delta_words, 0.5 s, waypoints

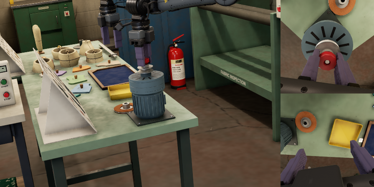R -156 387 1878, 0 100 0, -53 0 85, 94. L -30 427 1675, 0 100 0, 58 0 82, 32. Base. Camera 644, -3 31 95, 99 11 0

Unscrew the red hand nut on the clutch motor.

R right 0 L up 3 ccw 50 close 32 B500500500
